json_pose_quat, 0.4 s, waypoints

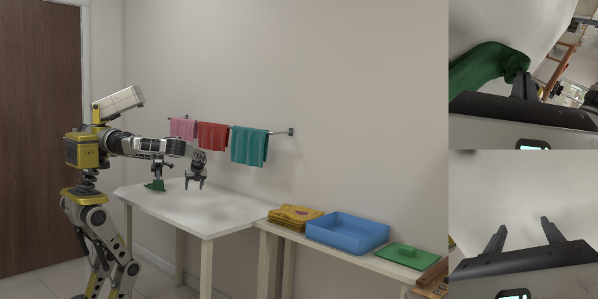R 428 -292 95, 17 39 -91, 91 -42 0, 71. L 411 28 75, -48 -67 -57, -33 -47 82, 4. Base. Camera -915 -1939 649, 68 72 -16, 73 -68 4
{"right": {"position": [0.428, -0.292, 0.095], "rotation": [0.119, -0.822, -0.527, -0.182], "gripper": 0.071}, "left": {"position": [0.411, 0.028, 0.075], "rotation": [0.441, 0.845, -0.268, -0.142], "gripper": 0.004}, "base": [0.000, 0.000, 0.000]}

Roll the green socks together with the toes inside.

{"right": {"rotation": [0.117, -0.821, -0.528, -0.183]}, "left": {"position": [0.418, 0.037, 0.051], "rotation": [0.414, 0.865, -0.257, -0.121], "gripper": 0.000}}
